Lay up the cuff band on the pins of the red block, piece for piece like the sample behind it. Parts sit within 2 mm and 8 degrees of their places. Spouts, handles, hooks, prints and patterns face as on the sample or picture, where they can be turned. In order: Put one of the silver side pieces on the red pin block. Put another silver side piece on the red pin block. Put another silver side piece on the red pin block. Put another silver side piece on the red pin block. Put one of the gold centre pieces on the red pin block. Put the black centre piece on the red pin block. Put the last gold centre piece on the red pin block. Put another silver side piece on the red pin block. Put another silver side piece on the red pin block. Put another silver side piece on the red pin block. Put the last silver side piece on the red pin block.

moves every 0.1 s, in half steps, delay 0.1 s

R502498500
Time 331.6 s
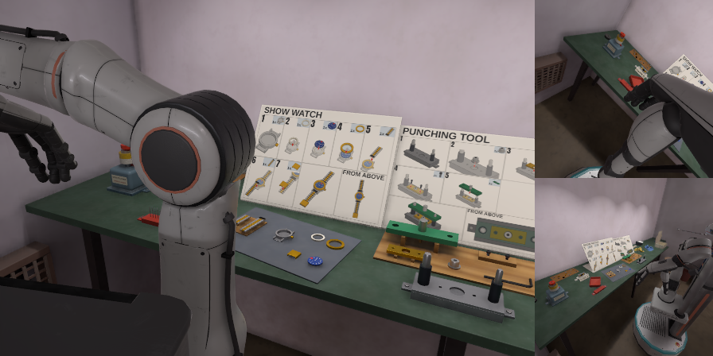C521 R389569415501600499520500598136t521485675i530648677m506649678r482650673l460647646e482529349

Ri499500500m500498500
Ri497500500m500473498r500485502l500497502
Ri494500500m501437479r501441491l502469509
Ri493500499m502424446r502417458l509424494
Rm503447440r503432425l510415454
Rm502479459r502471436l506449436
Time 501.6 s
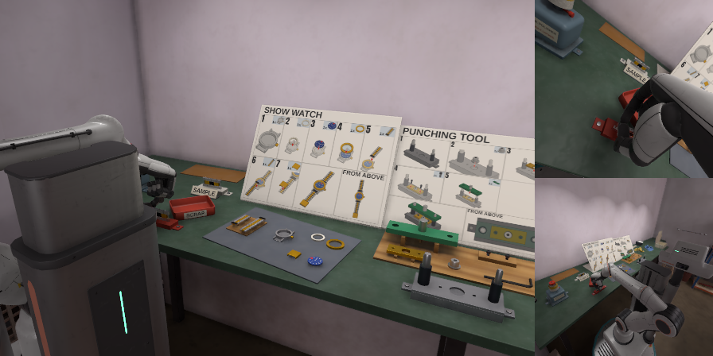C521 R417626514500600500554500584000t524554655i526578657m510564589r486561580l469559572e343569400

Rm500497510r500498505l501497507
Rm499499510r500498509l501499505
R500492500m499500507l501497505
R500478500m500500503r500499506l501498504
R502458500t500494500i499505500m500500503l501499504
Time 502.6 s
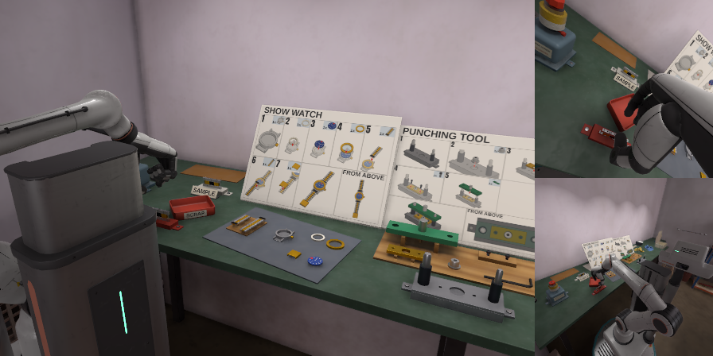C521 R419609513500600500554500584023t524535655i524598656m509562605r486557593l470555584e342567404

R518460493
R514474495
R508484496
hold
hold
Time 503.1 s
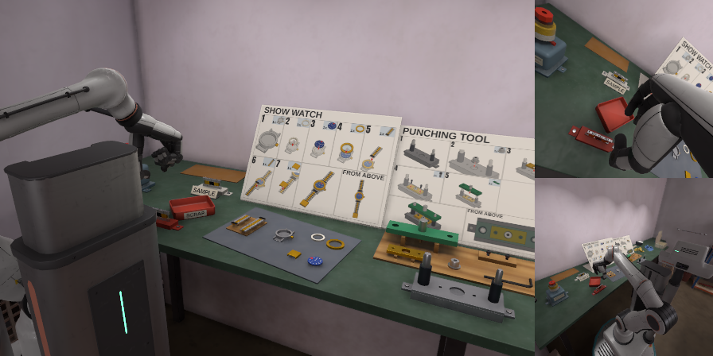C521 R423599511500600500554500584025t523534654i523599656m509562605r486557593l470556585e341565410

hold
hold
hold
hold
hold
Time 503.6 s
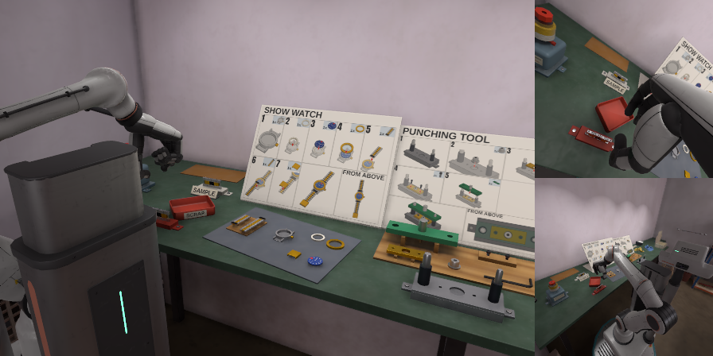C521 R423598511500600500554500584025t523534654i523599656m509562605r486557593l470556585e341565410

hold
hold
hold
hold
hold
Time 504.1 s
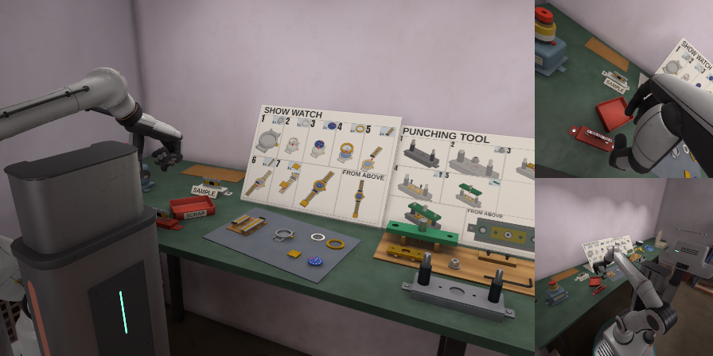C521 R423598511500600500554500584025t523534654i523599656m509562605r486557593l470556585e341565410

done
